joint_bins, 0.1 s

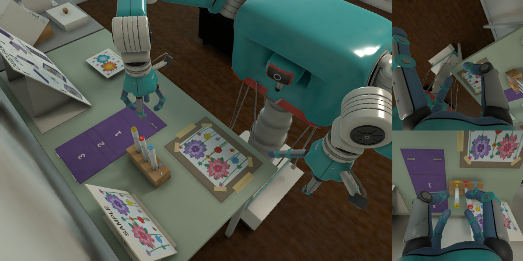R joints 108 48 -82 80 109 -92 9, 532 -160 223, 2 0 -100, 71 70 2, 44, tips 0 -29 123, 28 0 123, 0 29 123, -28 0 123. L joints 88 70 -52 112 -72 106 75, 411 262 241, -1 0 -100, 99 17 -1, 33, tips 0 23 124, 96 0 108, 0 -23 123, -97 0 108. Torso joints 322. Base. Camera 766 254 740, -43 -41 -80, -72 70 3

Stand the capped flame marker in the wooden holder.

129 143 128 148 131 129 133 89 128 128 128 128 128 128 128 128 128 128 128 128 128 128 128 128 128 128 128 65 128 128 128 128 128 128 128 128 128 128 128 128 128 128 128 128
